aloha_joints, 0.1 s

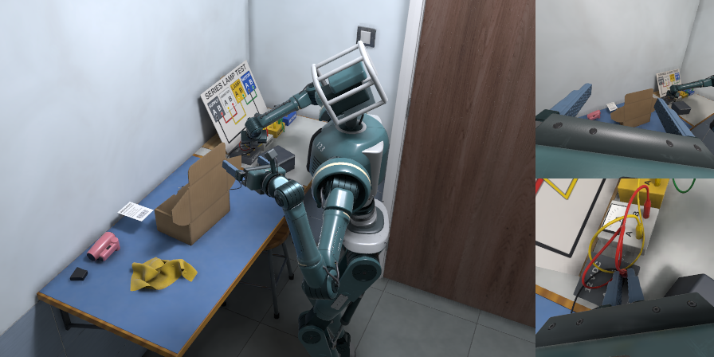R joints 64 71 -87 98 44 -84 117, 431 -518 67, 10 -58 -81, -98 -17 0, 12. L joints 14 64 53 120 -59 76 -22, 328 338 550, 68 -73 -7, -72 -65 -25, 110. Torso joints 445. Base. Camera 95 1679 1460, 10 -81 -58, -99 -12 0
[0.237, 1.112, 0.929, 2.099, -1.031, 1.321, -0.380, 1.00, 1.109, 1.243, -1.522, 1.713, 0.770, -1.465, 2.042, 0.11, 0.445, 0.000, 0.000, 0.000]

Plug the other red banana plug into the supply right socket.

[0.237, 1.120, 0.916, 2.101, -1.033, 1.309, -0.379, 1.00, 1.082, 1.234, -1.522, 1.673, 0.797, -1.401, 2.025, 0.00, 0.444, 0.000, 0.000, 0.000]
